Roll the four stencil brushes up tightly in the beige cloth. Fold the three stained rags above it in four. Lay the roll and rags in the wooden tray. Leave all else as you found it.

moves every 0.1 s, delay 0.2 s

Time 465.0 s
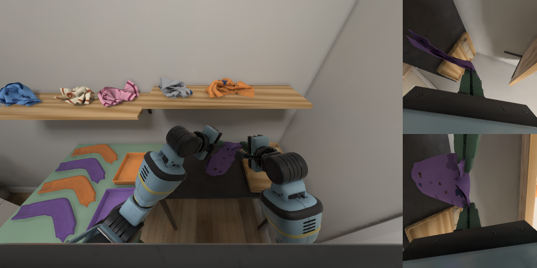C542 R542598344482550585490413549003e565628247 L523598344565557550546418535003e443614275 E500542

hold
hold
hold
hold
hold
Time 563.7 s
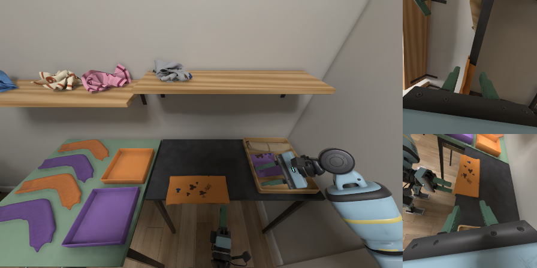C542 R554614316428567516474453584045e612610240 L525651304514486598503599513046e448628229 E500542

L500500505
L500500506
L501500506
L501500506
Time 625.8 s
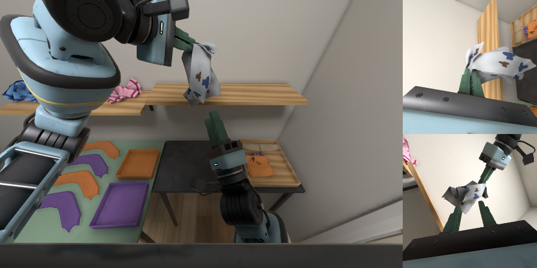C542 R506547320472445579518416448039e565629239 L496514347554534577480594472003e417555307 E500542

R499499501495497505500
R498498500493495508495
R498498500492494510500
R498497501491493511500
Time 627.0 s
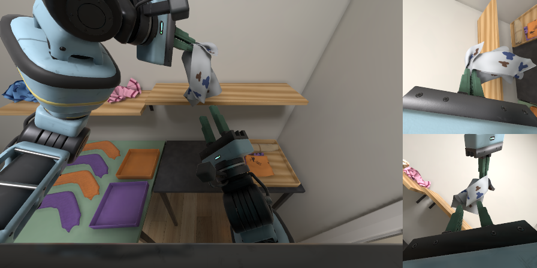C542 R504545320469461587556419484032e557628243 L496514347554534577480594472003e417555307 E500542

R496497504491494510500e493496511
R496497508495496506500e498495516
R495495512e499495518
R494494515500500500500e496494518
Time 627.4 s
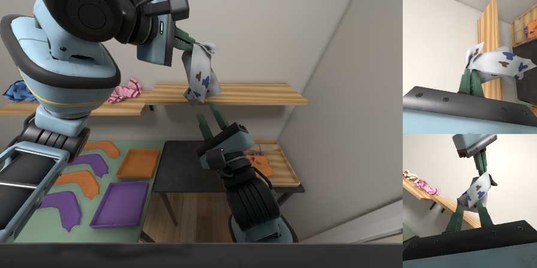C542 R503543322466468589569428501032e553627247 L496514347554534577480594472003e417555307 E500542

R494494516
R495496513
R497496509
R498498505
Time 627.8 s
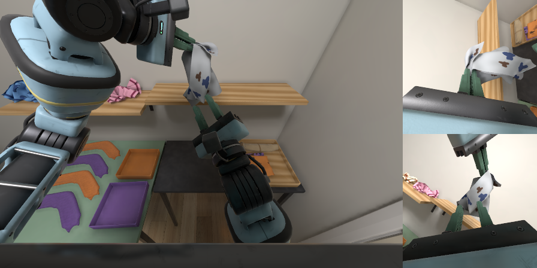C542 R501541327465469589571429503032e551624254 L496514347554534577480594472003e417555307 E500542

hold
hold
hold
hold
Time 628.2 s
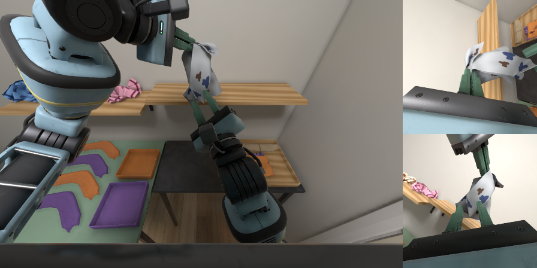C542 R500540330465469589570429503032e550623257 L496514347554534577480594472003e417555307 E500542

R501502501500500500495
R501503502
R500502501500500500495
hold
R500500500500500500495
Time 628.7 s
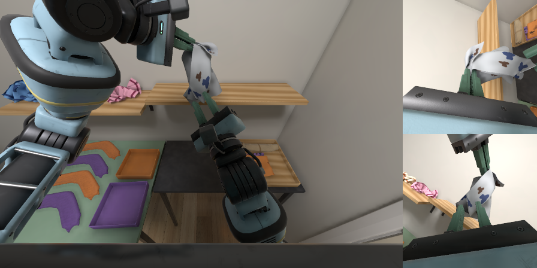C542 R500541330465469589570429503022e551624257 L496514347554534577480594472003e417555307 E500542

hold
R500500500500500500495
hold
R500500500500500500497
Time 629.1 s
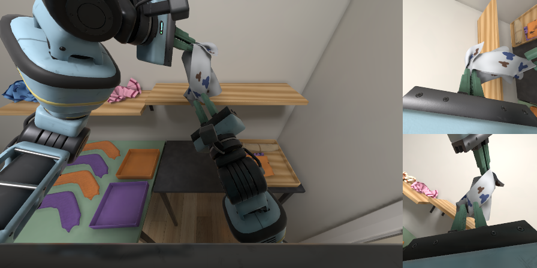C542 R500541330465469589570429503012e551624256 L496514347554534577480594472003e417555307 E500542

hold
R500500500500500500497
hold
R500500500500500500497
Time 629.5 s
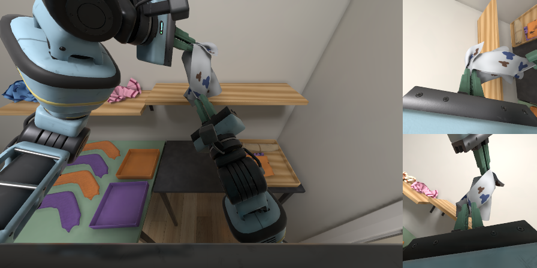C542 R500541330465469589570429503002e551624256 L496514347554534577480594472003e417555307 E500542

hold
hold
R500500500500500500505
hold
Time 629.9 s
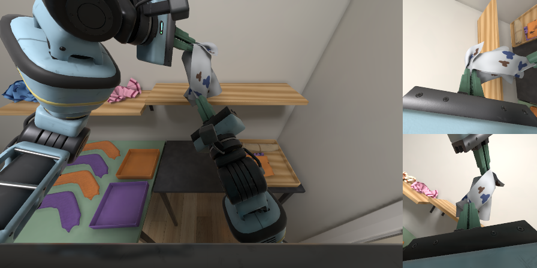C542 R500541330465469589570429503002e551624256 L496514347554534577480594472003e417555307 E500542

hold
hold
R503498501499500497500 L498502500
R506495502498500493500 L497505500501501500500
R509493504497500489500 L495508500501502499500
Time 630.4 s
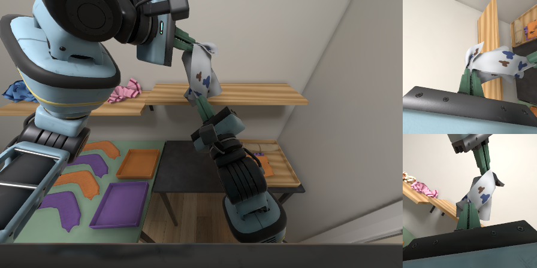C542 R500541330465469589570429503002e551624256 L496514347554534577480594472003e417555307 E500542

R511492505496500486500 L493510500
R512491505495500484500 L492512500500502500500
R513490505495500483500 L492512500501502500500
R512491505495499484500 L492512500501502500500
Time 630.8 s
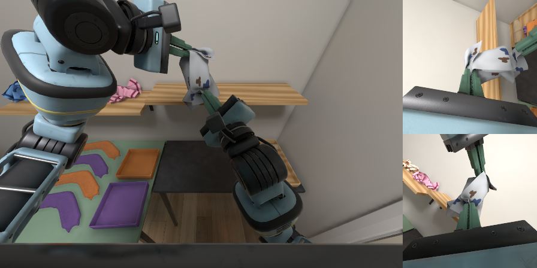C542 R505537332460482590554416507002e559616272 L493519346557533575480594474003e413560305 E500542

R511490505496499484500 L492512500501502499500
R508490505496498485500 L494512501501502499500
R506489506495496485500 L495514501501502499500
R504488507495495485500 L496515501502502498500
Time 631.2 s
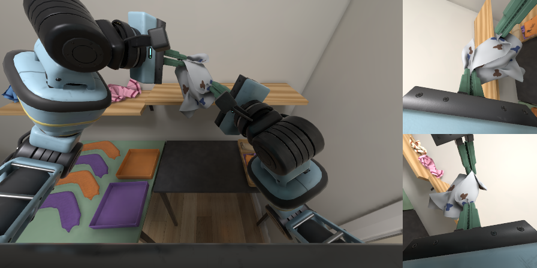C542 R509534334457496590534407513002e564608283 L490523347559532575480595475003e409565303 E500542

R503488508496495485500 L496515502502502498500
R503488508496495485500 L496515501502502499500
R502488508495495485500e503467519 L496515501502502499500
R503488507495495485500e502467517 L496516501502502498500
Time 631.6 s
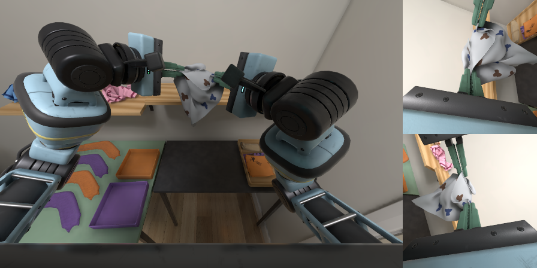C542 R510529337452513586511403521002e568594294 L488530347562528573482596478003e405572299 E500542

R503489507496495485500 L496515501502503498500
R503491506497496488500 L497513501502502499500
R502493504498498492500e508478508 L498508501501501499500e499511494
R501496502499499496500e507486504
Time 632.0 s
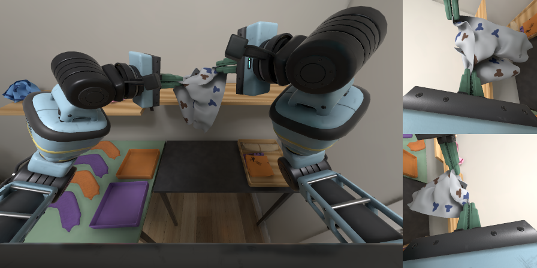C542 R512524341450531581486405528002e571577303 L486537348565524572483597482003e400580293 E500542

L500501500
hold
L500501500
hold
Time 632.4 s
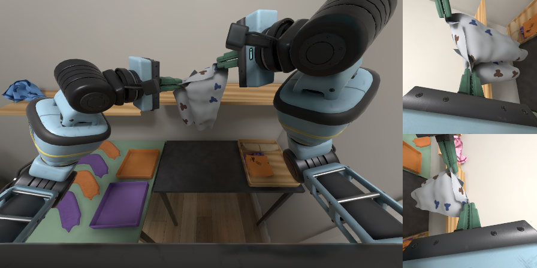C542 R512523341451534580482406529002e572574304 L486538348565524572484597482003e401582293 E500542

hold
hold
L500500500501500500537
hold
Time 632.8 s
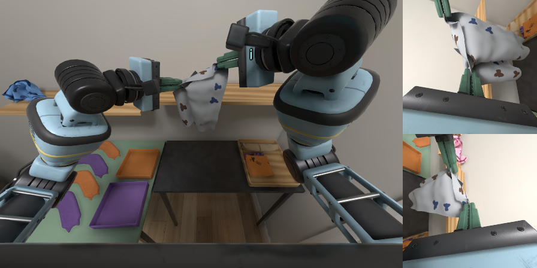C542 R512523341451534580482406528002e572574304 L486538348565524572484597482003e401582293 E500542

L500500500500500500500
hold
hold
hold
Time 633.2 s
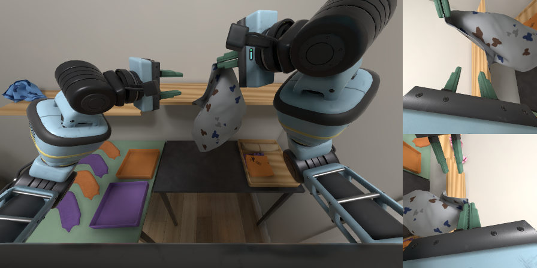C542 R512523341451534580482406528002e572574304 L486538348565524572484597483040e401582293 E500542

hold
hold
hold
hold
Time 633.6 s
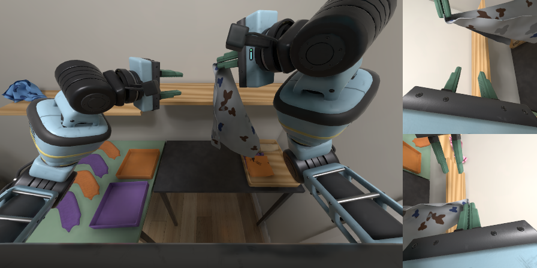C542 R512523341451534580482406528002e572574304 L486538348565524572484597483040e401582293 E500542

hold
hold
hold
L495500496
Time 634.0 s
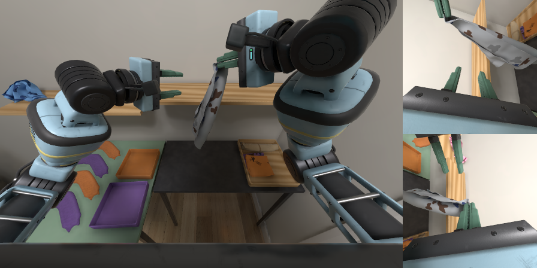C542 R512523341451534580482406528002e572574304 L486538348565524572484597483040e401582293 E500542

R499499500 L490500491501500499500
R497497499500499499500 L484501485
R496497499 L479502481502500499500
R496497500500499500500 L478505481503500498500
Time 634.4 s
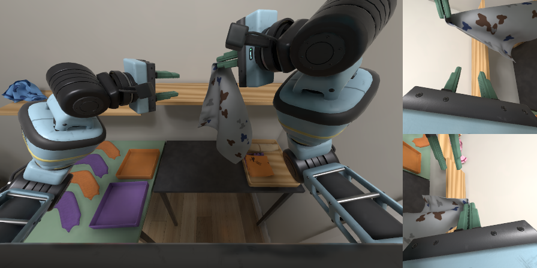C542 R512523341451534580482406529002e572574304 L483538345565523572485597483040e398583291 E500542

R495497500500498500500 L481510483503500497500
R494496500500498500500 L483514484504499496500
R493496500 L485517484506499495500
R492496500500499500500 L485520484506499495500e487527459
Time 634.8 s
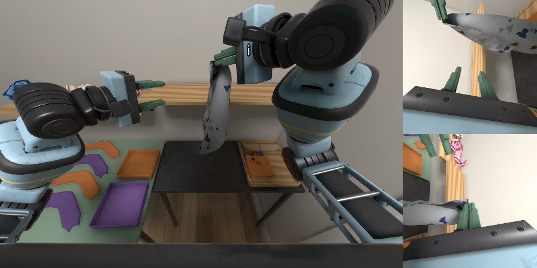C542 R509521341449534579481406528002e571572305 L473542337566516574489599488040e387589278 E500542

R492496500500498500500 L487518488505499496500e491522464
L493510495e495511479
Le499502493
L501500501
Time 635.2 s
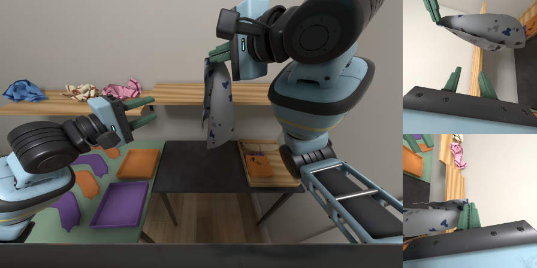C542 R507519341447534578480406528002e569570305 L468549331565507575495600495040e383597265 E500542

hold
hold
hold
hold
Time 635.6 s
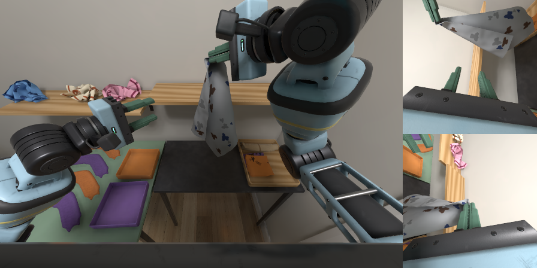C542 R507520342447534578481406528002e569571305 L468549332565507575495600495040e382598264 E500542

hold
hold
hold
hold
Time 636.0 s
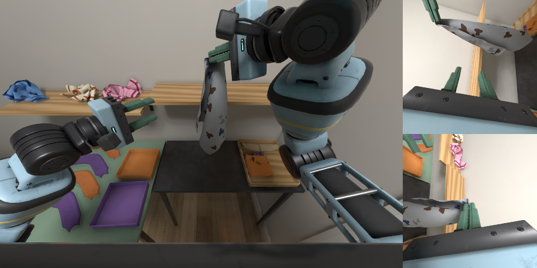C542 R507520342447534578480406528002e569571305 L468549332565507575495600495040e382598264 E500542

hold
hold
hold
hold
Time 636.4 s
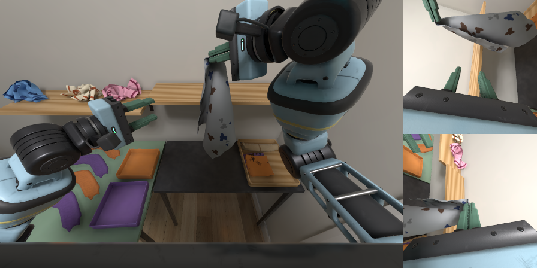C542 R507520342447534578480406528002e569571305 L468549332565507575495600495040e382598264 E500542

hold
hold
hold
hold
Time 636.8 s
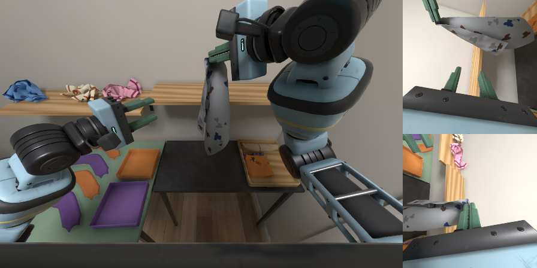C542 R507520342447534578480406528002e569571305 L468549332565507575495600495040e382598264 E500542

hold
hold
hold
hold
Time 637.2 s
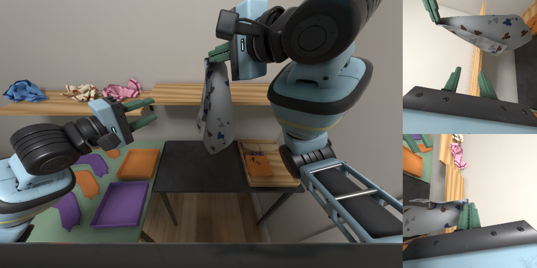C542 R507520342447534578480406528002e569571305 L468549332565507575495600495040e382598264 E500542

hold
hold
hold
hold
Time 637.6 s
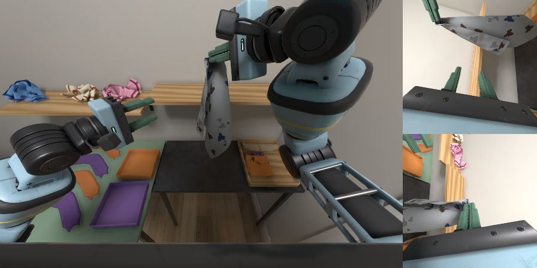C542 R507520342447534578480406528002e569571305 L468549332565507575495600495040e382598264 E500542

hold
hold
hold
hold
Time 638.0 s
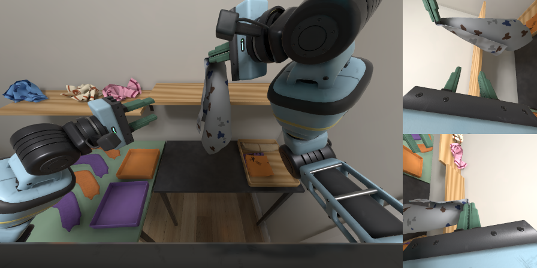C542 R507520342447534578480406528002e569571305 L468549332565507575495600495040e382598264 E500542

hold
hold
hold
hold
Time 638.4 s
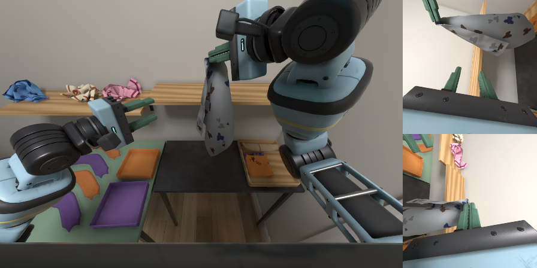C542 R507520342447534578480406528002e569571305 L468549332565507575495600495040e382598264 E500542

hold
hold
hold
hold
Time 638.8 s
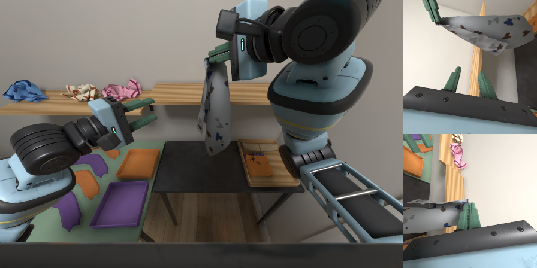C542 R507520342447534578480406528002e569571305 L468549332565507575495600495040e382598264 E500542

hold
hold
hold
hold
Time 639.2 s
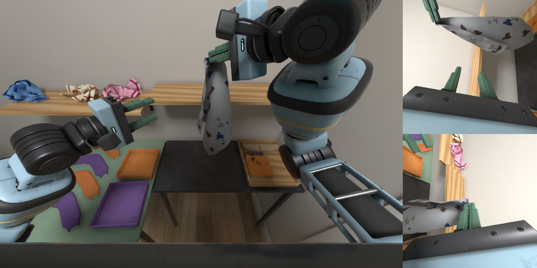C542 R507520342447534578480406528002e569571305 L468549332565507575495600495040e382598264 E500542

hold
hold
hold
hold
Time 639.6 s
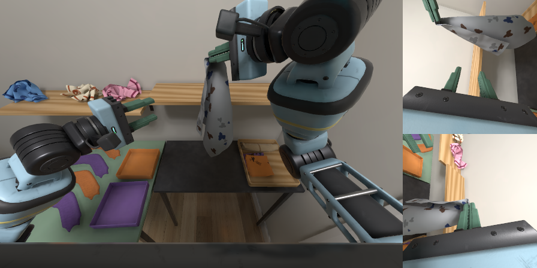C542 R507520342447534578480406528002e569571305 L468549332565507575495600495040e382598264 E500542

hold
hold
hold
hold
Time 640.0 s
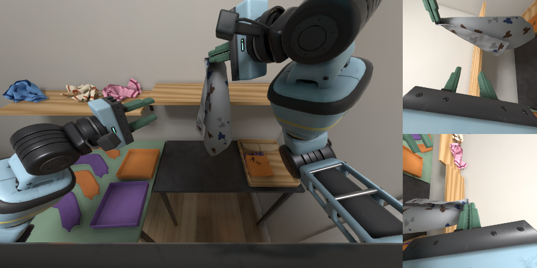C542 R507520342447534578480406528002e569571305 L468549332565507575495600495040e382598264 E500542

hold
hold
hold
hold
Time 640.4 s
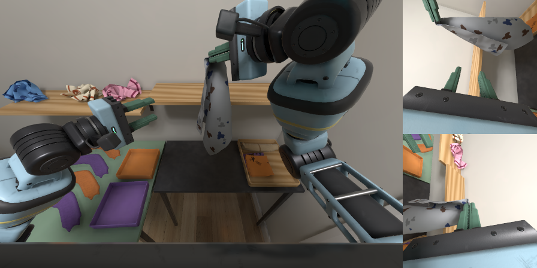C542 R507520342447534578480406528002e569571305 L468549332565507575495600495040e382598264 E500542

hold
hold
hold
hold
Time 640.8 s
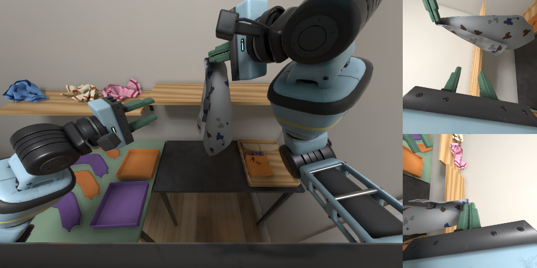C542 R507520342447534578480406528002e569571305 L468549332565507575495600495040e382598264 E500542

hold
hold
hold
hold
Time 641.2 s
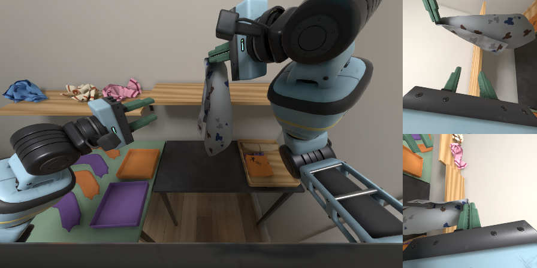C542 R507520342447534578480406528002e569571305 L468549332565507575495600495040e382598264 E500542

hold
hold
hold
hold
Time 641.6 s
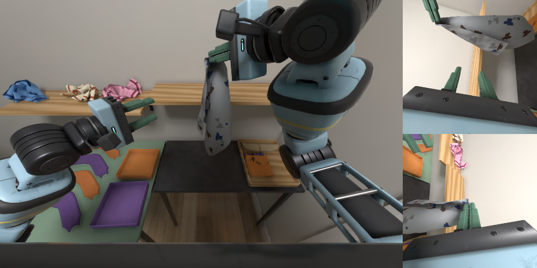C542 R507520342447534578480406528002e569571305 L468549332565507575495600495040e382598264 E500542

hold
hold
hold
hold
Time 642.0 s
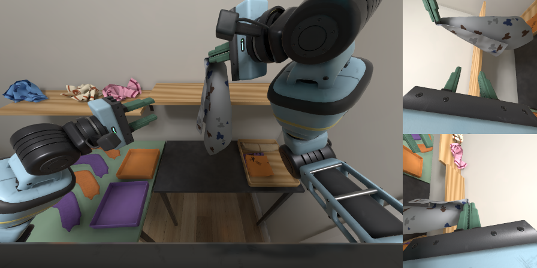C542 R507520342447534578480406528002e569571305 L468549332565507575495600495040e382598264 E500542

hold
hold
hold
hold
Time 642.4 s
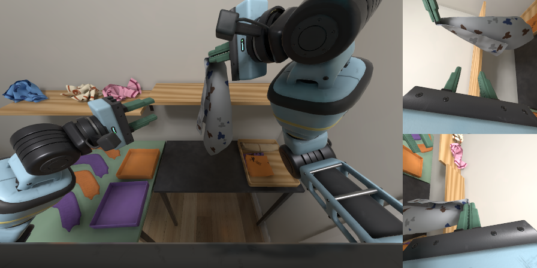C542 R507520342447534578480406528002e569571305 L468549332565507575495600495040e382598264 E500542

hold
hold
hold
hold
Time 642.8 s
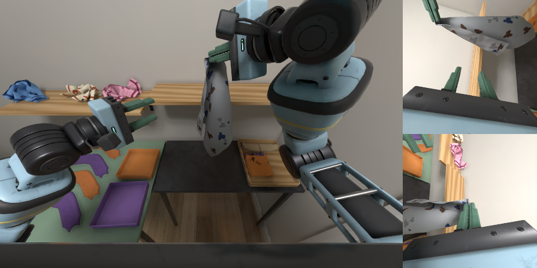C542 R507520342447534578480406528002e569571305 L468549332565507575495600495040e382598264 E500542

hold
L502504501500499496495
L504509502499499492500
R500500500 L507515502497498488495
L509517501497497485495
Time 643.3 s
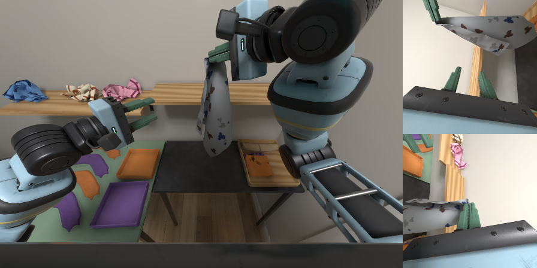C542 R507520342447534578480406528002e569571305 L468550332565506576497600495040e383599263 E500542

L510519500497497484500
L509519501497497484500
L509520501497496484500
L509520501497496484500
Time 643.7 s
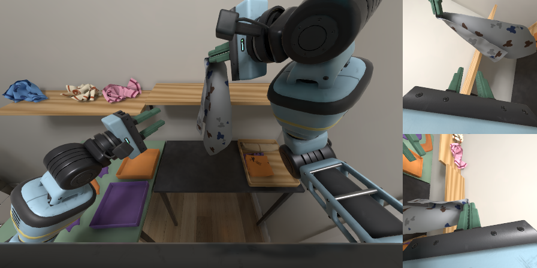C542 R507520342447534578480406528002e569571305 L472557333562496578518598491030e394613255 E500542

L510519502497497484500
L509519502497497484497
L508520501497497484500
L509520501497497484500
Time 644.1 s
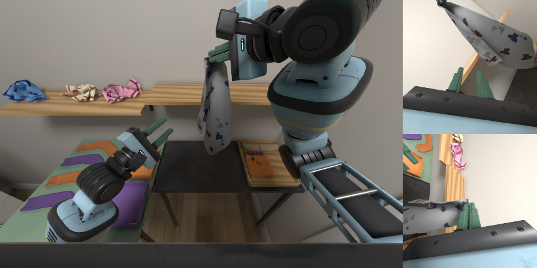C542 R507520342447534578480406528002e569571305 L475565334556485582542590488030e410624243 E500542

L510517501498498484500
L510515501499499483500
L511513500500500483500
L512510499502501484500
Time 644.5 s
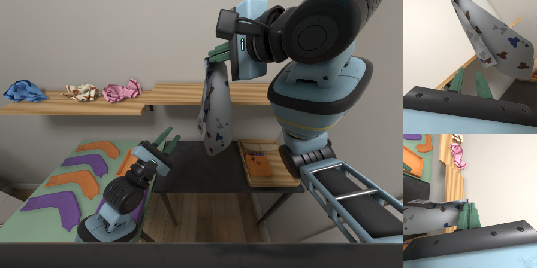C542 R507520342447534578480406528002e569571305 L479573334548476585563576486027e425630230 E500542

L512508499503502484500
L511508499503502484500
L512509499503502483500
L512509499503502483500
